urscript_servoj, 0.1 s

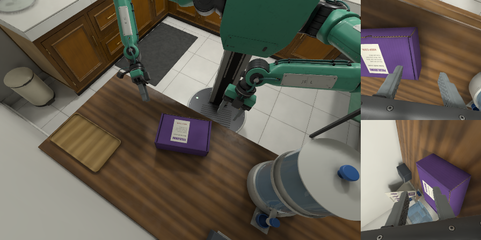R joints 39 99 -67 122 -9 6 10, 505 -413 163, 74 50 -45, -50 -5 -86, 40. L joints 105 17 -104 112 83 -67 88, 509 -47 201, 25 -17 -95, 18 98 -12, 60. Torso joints 673. Base. Camera 897 -166 806, -45 -9 -89, -25 97 3
servoj([0.6766, 1.7277, -1.1685, 2.1350, -0.1511, 0.1078, 0.1742]) # right
rq_move(162) # right
servoj([1.8272, 0.3025, -1.8150, 1.9609, 1.4527, -1.1770, 1.5361]) # left
rq_move(115) # left
set_torso([0.673])
set_base([0.000, 0.000, 0.0000])

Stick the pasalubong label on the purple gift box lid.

servoj([0.6766, 1.7272, -1.1685, 2.1319, -0.1508, 0.1105, 0.1748]) # right
servoj([1.8588, 0.3474, -1.8203, 2.0054, 1.4767, -1.1933, 1.5490]) # left
set_base([0.000, 0.000, 0.0003])
